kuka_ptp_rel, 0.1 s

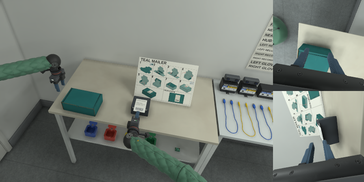R joints 96 69 -115 126 -14 -55 17, 791 -345 897, 99 4 -12, -12 0 -99, 26. L joints 101 40 -97 91 99 -89 -40, 859 206 942, 0 0 -100, 100 0 0, 56. Torso joints 522. Base. Camera -26 -479 1891, 71 13 -69, 22 -97 5

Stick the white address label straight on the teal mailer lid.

; hold
